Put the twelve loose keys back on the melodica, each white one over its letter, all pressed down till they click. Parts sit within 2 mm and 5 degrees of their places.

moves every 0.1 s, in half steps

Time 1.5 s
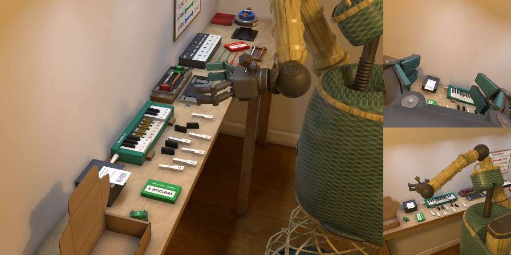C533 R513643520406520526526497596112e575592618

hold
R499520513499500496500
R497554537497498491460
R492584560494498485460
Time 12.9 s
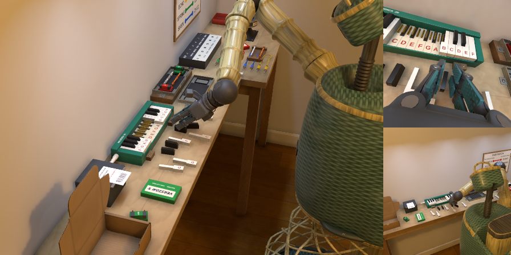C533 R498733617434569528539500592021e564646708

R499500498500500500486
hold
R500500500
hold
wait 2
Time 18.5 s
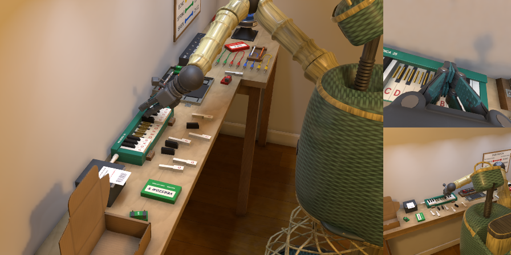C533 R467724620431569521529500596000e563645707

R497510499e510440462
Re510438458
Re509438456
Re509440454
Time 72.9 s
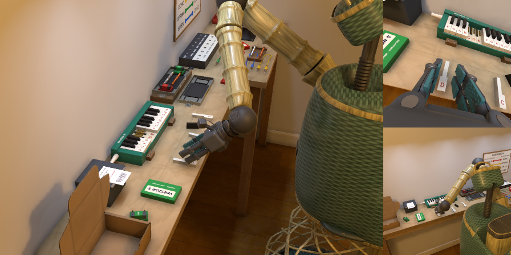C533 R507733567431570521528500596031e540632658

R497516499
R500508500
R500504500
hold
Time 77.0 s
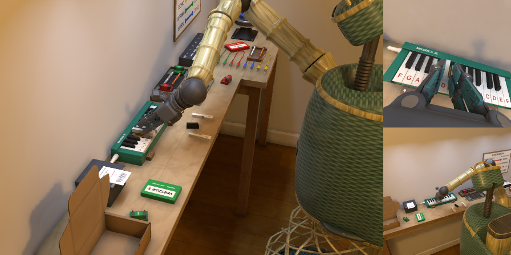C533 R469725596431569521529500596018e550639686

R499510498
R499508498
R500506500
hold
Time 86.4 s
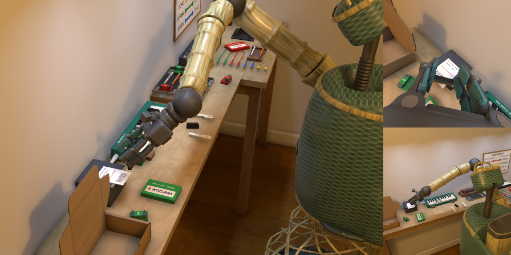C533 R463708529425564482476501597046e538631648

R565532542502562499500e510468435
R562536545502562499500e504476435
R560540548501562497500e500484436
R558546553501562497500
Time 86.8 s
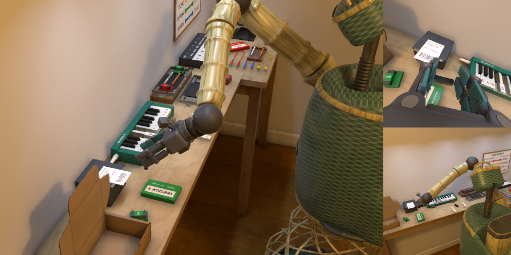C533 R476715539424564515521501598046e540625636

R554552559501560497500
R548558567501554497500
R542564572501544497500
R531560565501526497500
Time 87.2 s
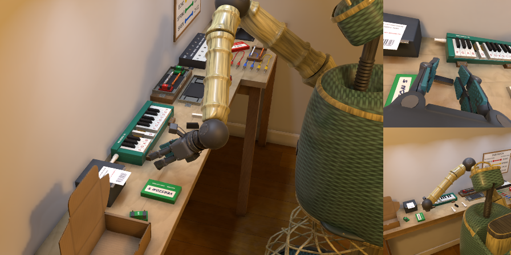C533 R486727554436564542556501583046e538627631

R522550554501512497500
R512532534
R507518512
hold
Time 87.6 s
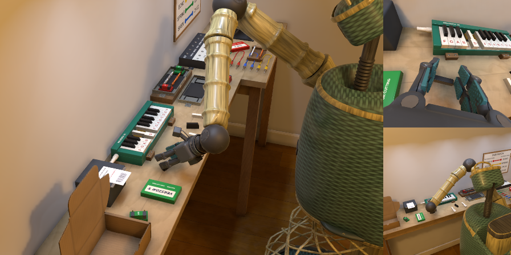C533 R489734562438564546560500580046e536629634

hold
R499502498
hold
R499502498500500500514
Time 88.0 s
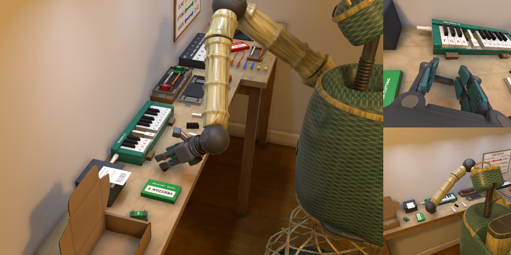C533 R489734561439564546560500580046e536630633

hold
hold
hold
R500498500
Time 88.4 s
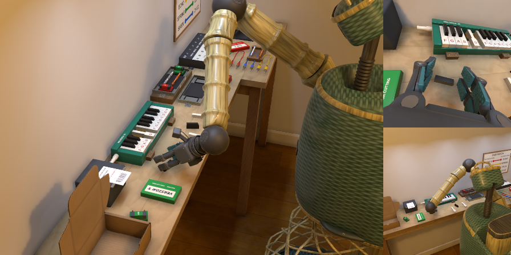C533 R489734561439564546560500580061e536630633

R500488500
R500476500
R502464499
R500456500
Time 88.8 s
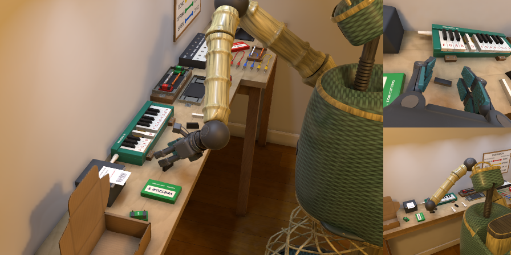C533 R489729561439564546560500580061e538628634

R500468500
R500488500
hold
hold
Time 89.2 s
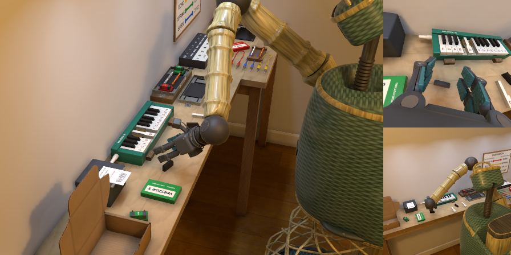C533 R489726561439564546560500580061e539625635

R503496501500482500500
R503494503500462500475
R506494504497450499500
R505496502497444499500
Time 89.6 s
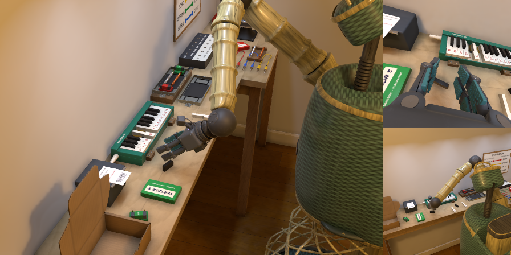C533 R490725562429565527535500594037e542624645

R504496500499442498500
R504498500501440497500
R504498500499440498500
R503500503499440498500
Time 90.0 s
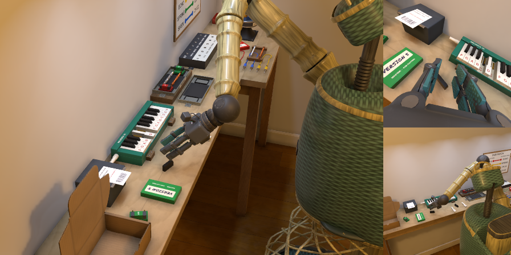C533 R491725562425566495492500600036e547626665

R501500504501440497500
R501500502501440497500
R500500500499438496500
R500502500499440496500
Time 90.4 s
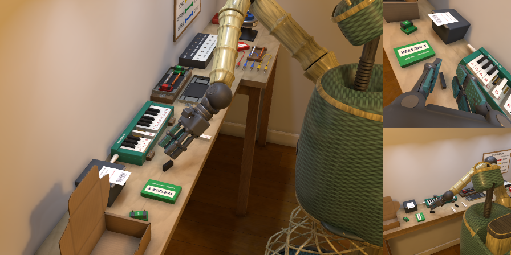C533 R491725562436567463450500587036e554631684

R500502500501442497500
R500504500501446497500
R498502501501454497500
R496502501500466500500
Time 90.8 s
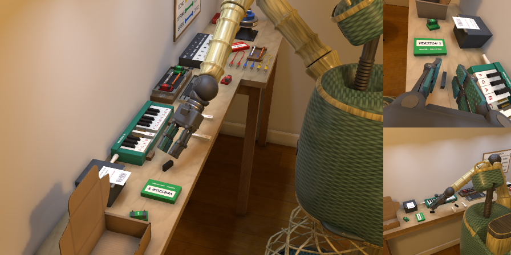C533 R490725562454568444423500563036e562625687

R497500499500482500500
R498500501
hold
hold
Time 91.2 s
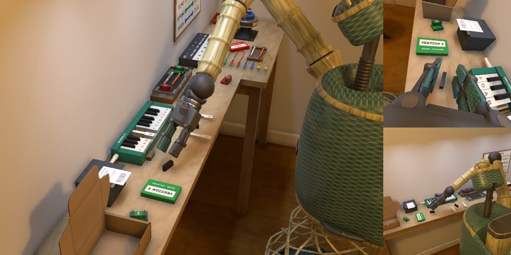C533 R490725562457568441420500560036e564619682

R496518495500500500500
R494532489500500500488
R492534490
R495524493500500500486
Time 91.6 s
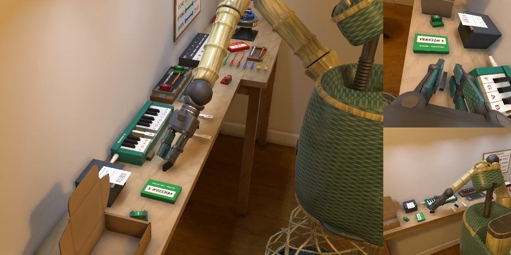C533 R489731560457568441420500559022e559626685

R498514494
R499510498
hold
hold
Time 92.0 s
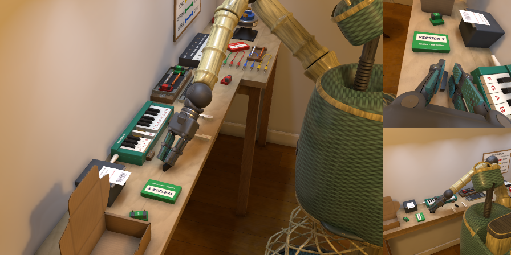C533 R489733560457568441420500559020e556630686

hold
R499500498500500500486
R500500500
hold
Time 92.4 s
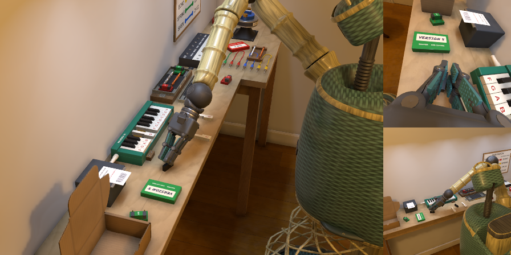C533 R489733560457568441420500559010e556630686

hold
hold
hold
R492476524
R485450550500502500500e562426490
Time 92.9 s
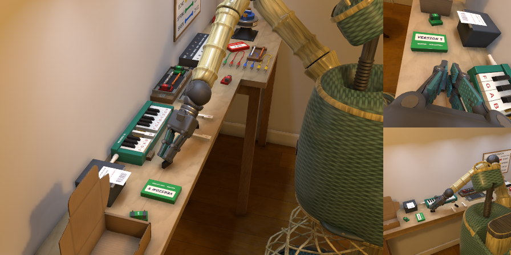C533 R487730564457568441420500560010e559627686

R479436565500516500500
R477444566502534499500
R473458561502546499500e531512548
R475466554500554500500e516516532
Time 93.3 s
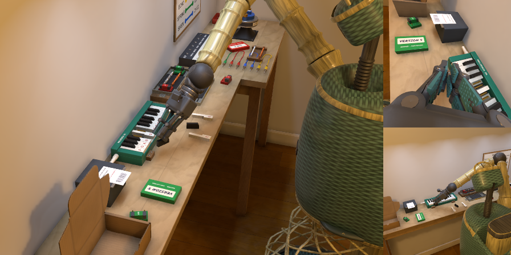C533 R483720576446569452434500575010e570621692

R475470548501558502500e504510516
R472478545501558502500e494500496
R468486546501558502500e489490476
R467490544501558502500e484484463
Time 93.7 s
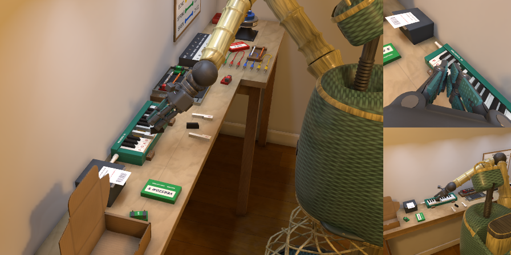C533 R477715587429568481475500597010e570621692

R465492545500558500500
R463496545500558500500
R458504548501556502500
R454512543503550501500
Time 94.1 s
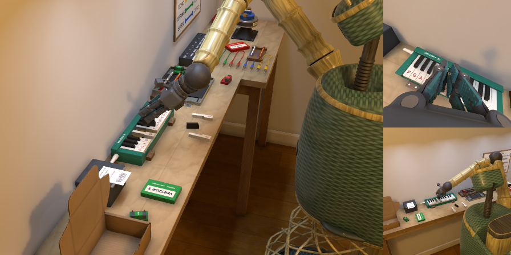C533 R469715598428568511515501599010e566618683

R456522531502536499500
R460526519500522500500
R476520511
R492508503501502502500
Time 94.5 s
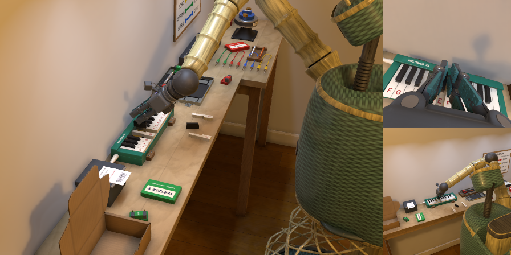C533 R462719602430569521528500596010e559620677

hold
hold
hold
R499502498
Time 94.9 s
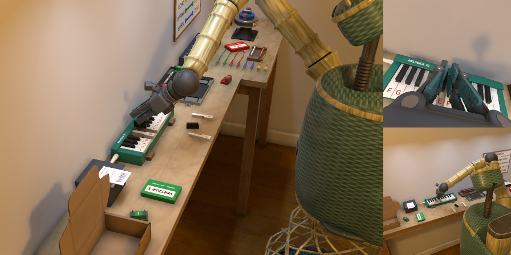C533 R462719601430568521528500596010e559620677

R499504498
R499508498
R498510501
R498510501
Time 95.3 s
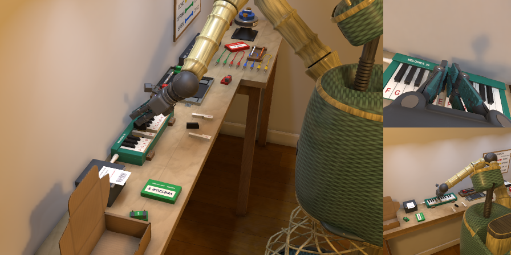C533 R462721601430568521528500596010e558621677

R499508498
R499508498
R499508498
R502510499
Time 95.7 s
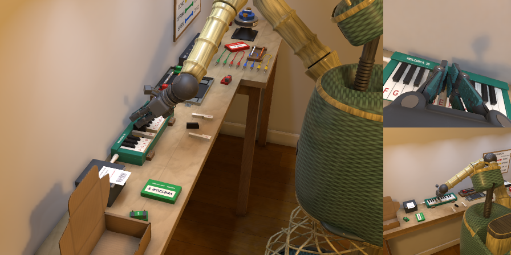C533 R462722601430568521528500596010e557622676

R502510499
R501506497
hold
hold
hold
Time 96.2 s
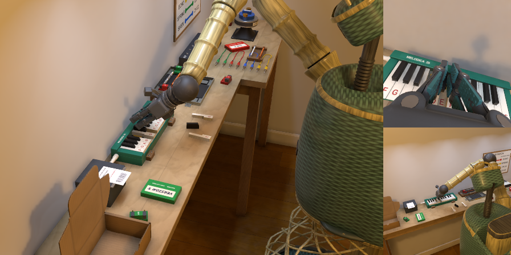C533 R462724601430568521528500596010e556623676

R500500500500500500510
R500500500500500500507
hold
hold
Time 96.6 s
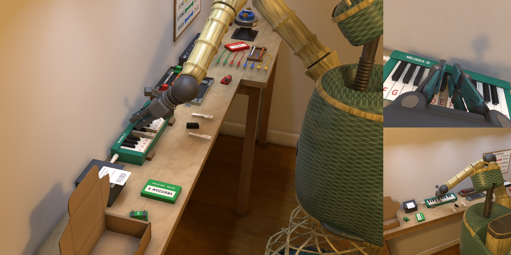C533 R462724601430568521528500596017e556623676

R500496500
R498492501
R497490499500500500483
hold
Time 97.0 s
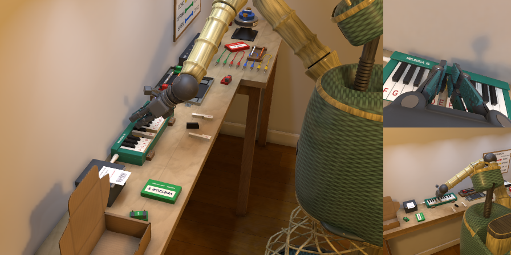C533 R461723601430568521528500596005e557622676

hold
hold
R500502500
R500508500
R500512500
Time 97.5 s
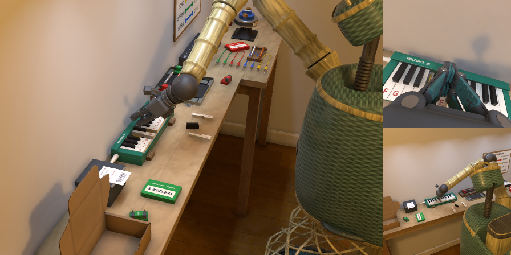C533 R461723601430568521528500596000e556622676

R500512500
R500510500
R500510500
R498510501
